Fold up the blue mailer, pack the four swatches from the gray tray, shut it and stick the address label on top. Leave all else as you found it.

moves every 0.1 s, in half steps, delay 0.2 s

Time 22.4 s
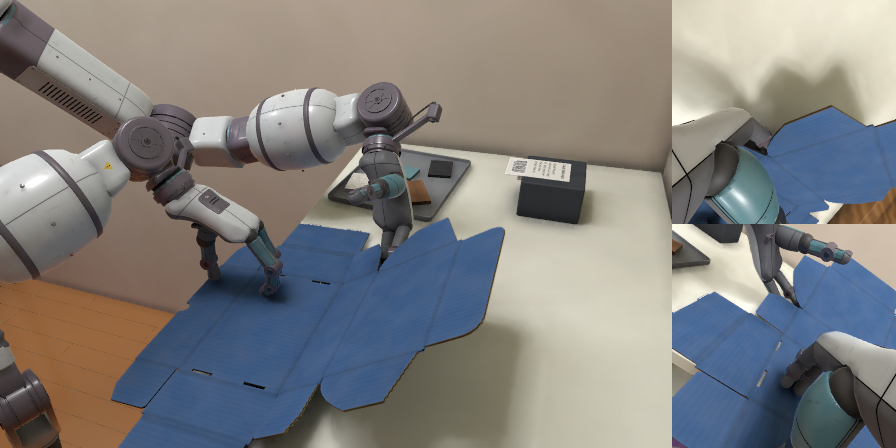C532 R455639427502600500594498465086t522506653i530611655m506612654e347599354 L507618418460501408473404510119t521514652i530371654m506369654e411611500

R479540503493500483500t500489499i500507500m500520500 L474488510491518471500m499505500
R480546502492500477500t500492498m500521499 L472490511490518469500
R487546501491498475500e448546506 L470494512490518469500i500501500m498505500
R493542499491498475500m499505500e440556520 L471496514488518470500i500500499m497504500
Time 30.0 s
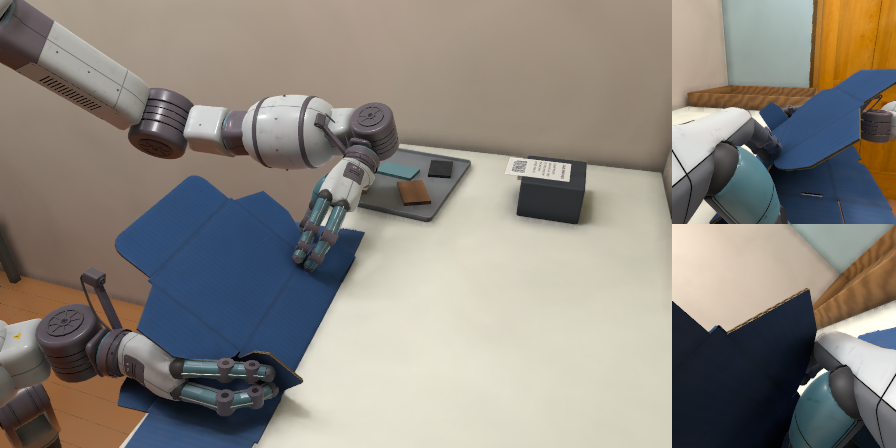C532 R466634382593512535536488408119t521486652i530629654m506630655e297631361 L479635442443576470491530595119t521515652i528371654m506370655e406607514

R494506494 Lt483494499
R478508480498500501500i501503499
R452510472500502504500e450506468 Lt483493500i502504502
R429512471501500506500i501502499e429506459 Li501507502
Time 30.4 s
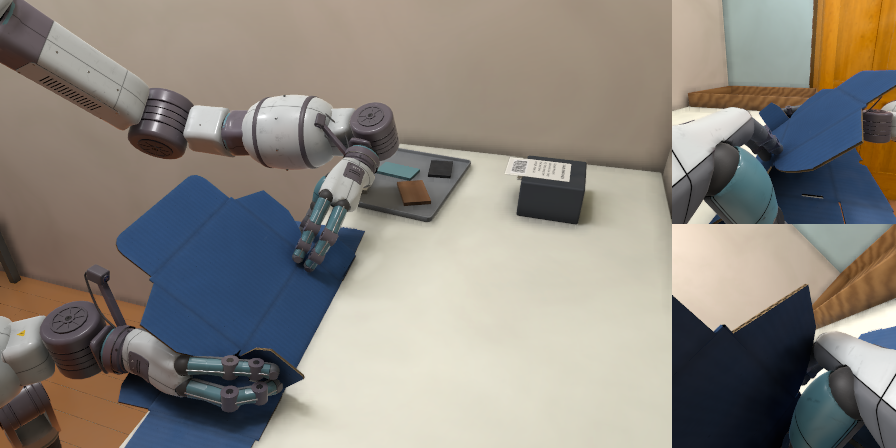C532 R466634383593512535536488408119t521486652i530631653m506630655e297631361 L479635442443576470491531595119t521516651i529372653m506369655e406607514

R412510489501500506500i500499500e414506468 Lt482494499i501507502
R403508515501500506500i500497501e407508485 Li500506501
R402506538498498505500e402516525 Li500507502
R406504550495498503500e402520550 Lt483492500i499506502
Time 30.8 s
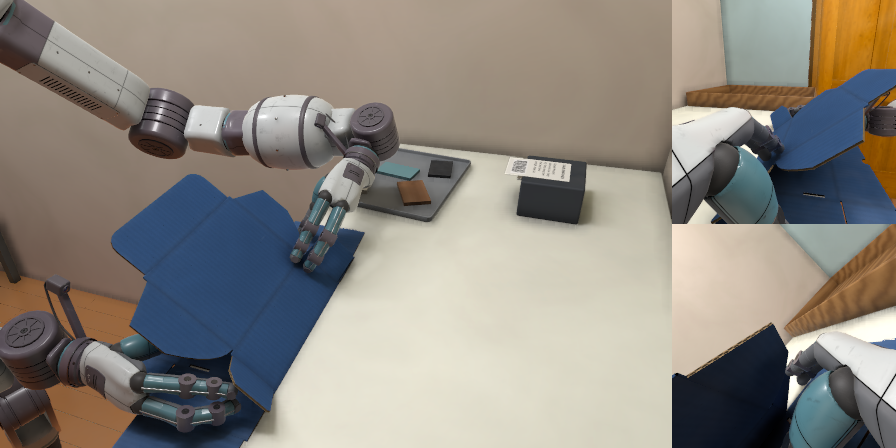C532 R452636378593516534536490407119t521486652i530630653m506630655e283632354 L479635441443577471491530595119t521516651i531373654m506369655e406607514

R417506560484498504500e417512539 Li499508502
R429510562473498506500e437504519 Lt483492500i499509502
R451510552467498507500e462500505
R470514542464498509500e483498498 Lt484492500i499511503
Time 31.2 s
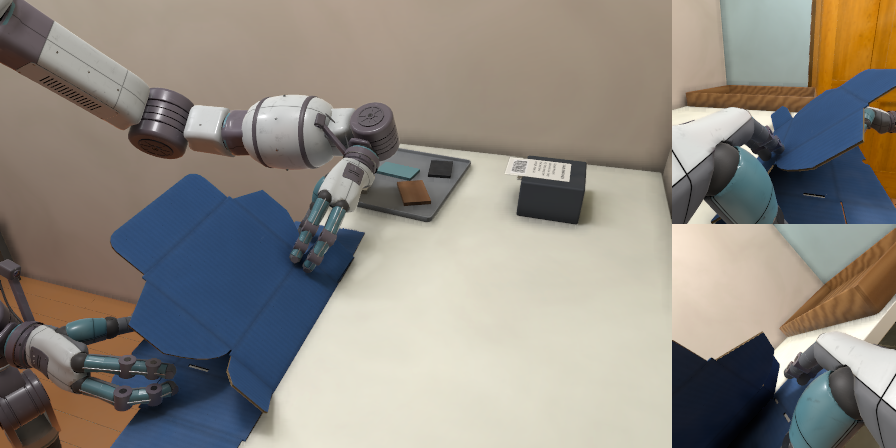C532 R431637387591521534537487408119t521486652i530627654m506630655e263635360 L479635442443577471492530595119t521515651i531373654m506369655e406607514

R492514532464496509500 Li498512503
R506514524464496509500 Lt484491500
R512514518464498509500 Lt484490500i499511502
R512516518465498510500
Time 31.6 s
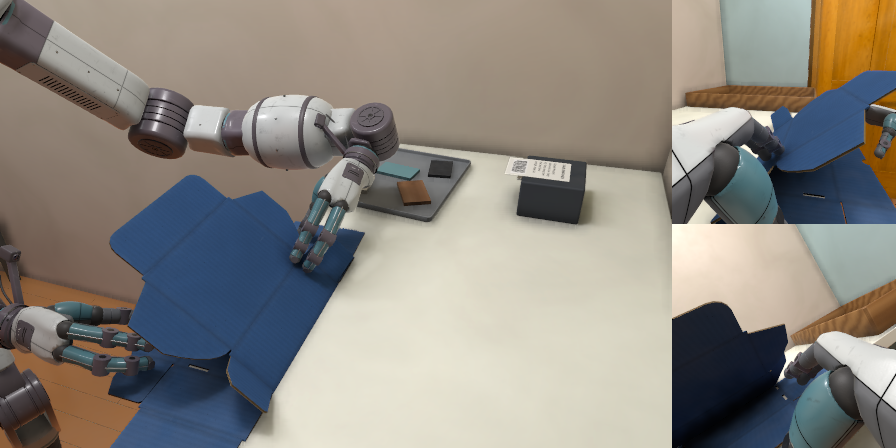C532 R423639396590533529539468414119t521486652i530627654m506630655e258635360 L479635441443577471492530595119t521516651i531374655m506369655e406607514

R511516517465498510500e521498488 Lt484489500i499510502
R511514517465498510500e523498487 Li499512503
R510514518463498511500e521498493 Lt483488500i498511502
R511516519463498511500e520500496 Lt483488501i498512503
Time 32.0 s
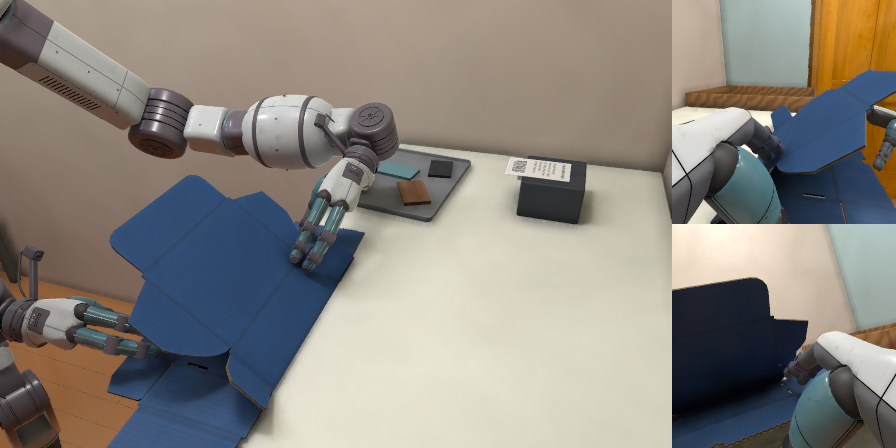C532 R424643400586547518544447427119t521486652i530627654m506630655e262635359 L479635441443577470492530595119t521516651i530375655m506369655e406607514

R512516518464498509500e521500497 Li498512502
R512516518464498509500e522500499 Lt483487501
R514516517465498510500e524498498 Li499512502
R516516516465498510500e535494485 Lt484487501i499513503
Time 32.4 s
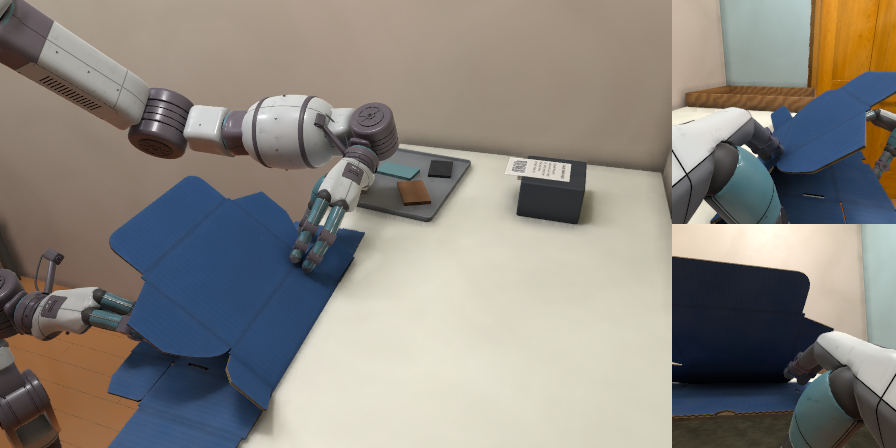C532 R426646403583556504549432445119t521486652i530627654m506630655e267635359 L479635442443577470492530595119t521515651i530375655m506369655e406607514

R531514515465498510500e550494486 Lt484486501i499512502
R551514510465498510500e561494498
R570516507466498509500e571494509 Li499512502
R577514503471500509500e575492511 Li499514503
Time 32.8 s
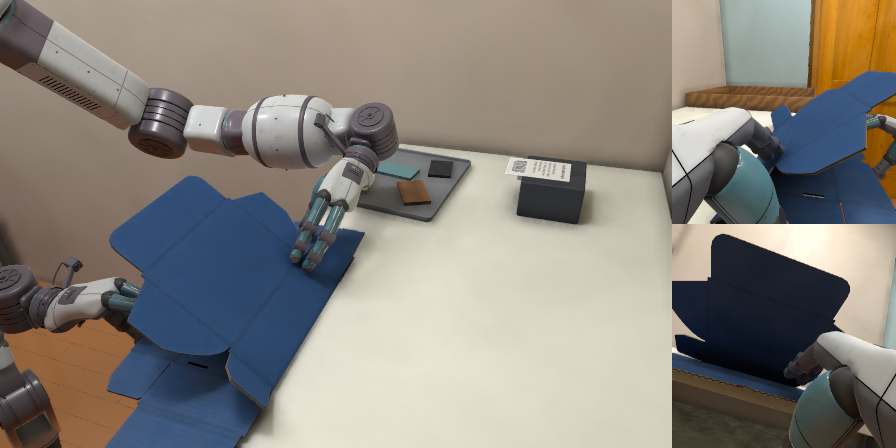C532 R429649406579560489554423465119t521486652i530627654m506630655e275634357 L479635442443577470492530595119t521515651i530376655m506369655e406607514

R561516498483500507500 Lt484485502i499515504
R537518496495500503500 Li499514503
R515524494 Li498512502
R506526499 Li498510502
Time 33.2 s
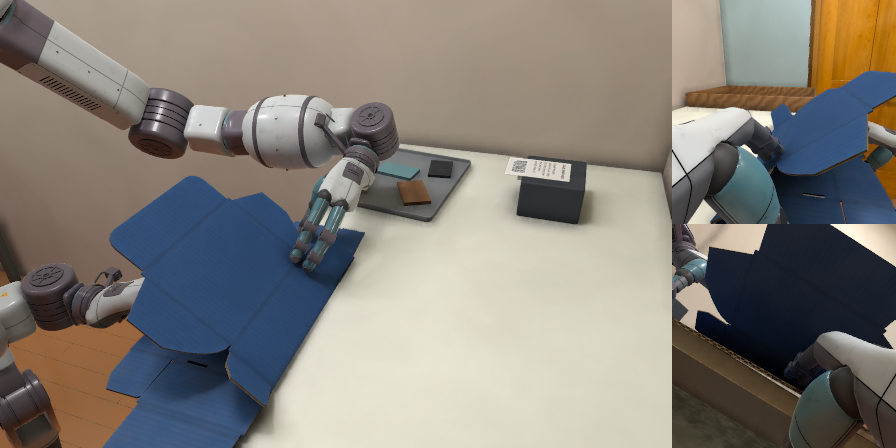C532 R443652406576561477559421482119t521486652i530627654m506630655e289633359 L479635442443577470492530595119t521515651i530376655m506369655e406607514

R503530501i500503499 Lt484485502i499507501
R503528501
R504524500 Lt484487501i500505501
Rm500495501 Lt485488501i500505501
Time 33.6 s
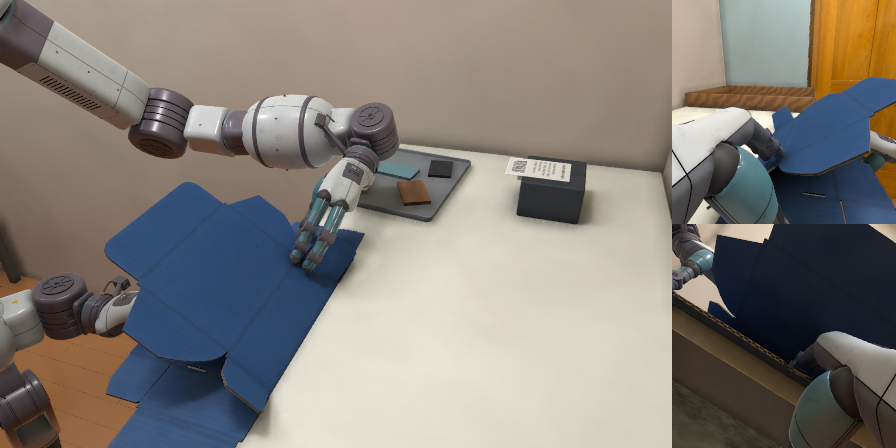C532 R444656405576561476558420482119t521486652i530631653m506632654e290633360 L479635442443577471492530595118t521513652i529380656m506369655e406607514

Ri500495502m500493502 Li500505501
Ri500493502m501492502 Li500506501
R504516498i501493503m501491502 L498524496489500501500
Ri501491503m501490502 L497512499496498505500t485489500i501504501
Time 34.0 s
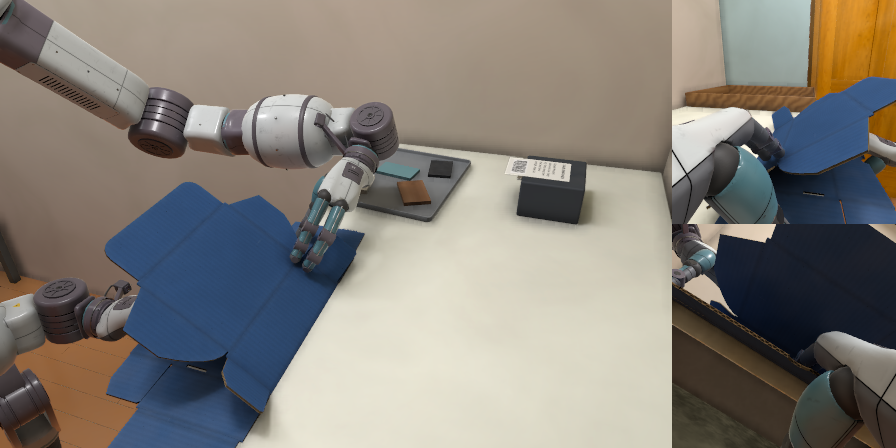C532 R444657405577559476557420482119t521486652i530634652m505636653e290633361 L479635442443577471492530595118t521512652i529379656m506369655e406607514

Rm501489502 L498500501503496510500
Ri500489504m501487503 L498484501512494514500t489493500
Ri500489504m500487503 L498472501520490516500t496499499i500506501
Ri500488504m500486503 L499470498523484517500t511509500i500504501
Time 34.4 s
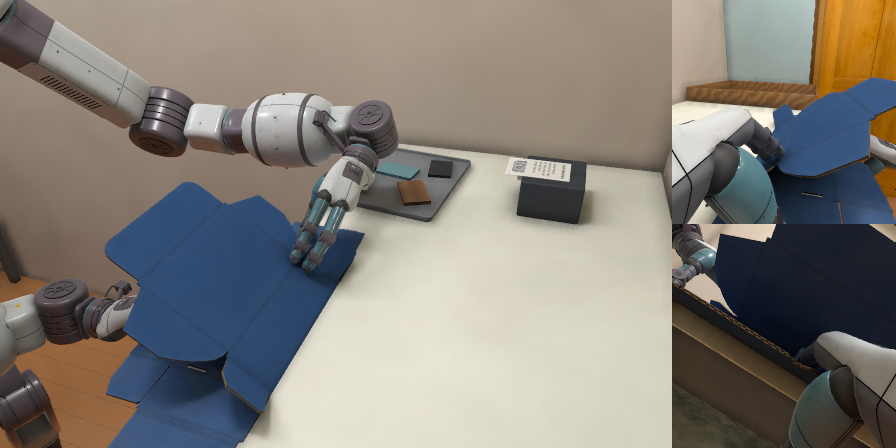C532 R444657405577559476556419482119t521486652i530634652m506635653e290633361 L478634442441576473489526596110t511504653i529379656m506369655e406606515

Ri500488504m500486502 L501476493522482520500t514510500i500501500
Ri500488504m500486502 L502482492522480520500t512509500i501499500
Ri500488504m500485502 L504484491521480521500i501497499
Ri500488504m500485502 L507484492515482524500
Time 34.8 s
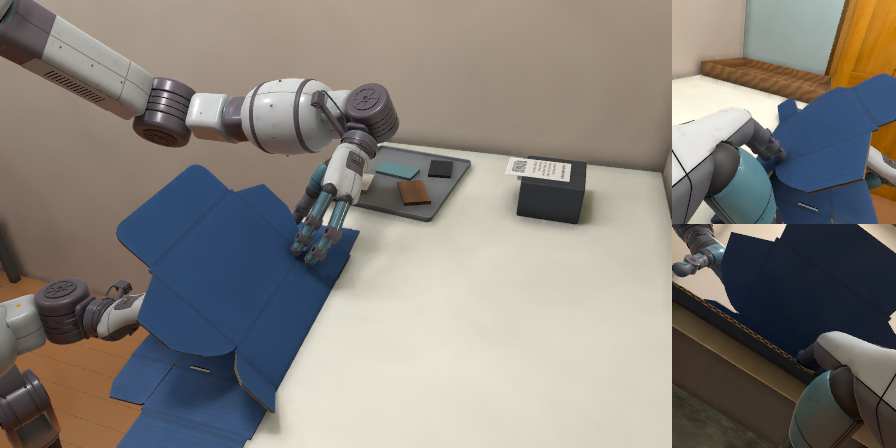C532 R445656405577559476556419483119t521486652i530632653m506634654e291633360 L478629442435573478479510597111t512508653i529383657m506369655e408603519

Ri500488504m500485502 L514486492510482526500t501501500i500497499
Ri500487504m500485502 L526490493499482528500
Rm500484502 L536494494492484527500
L551506493492488518500i500498500
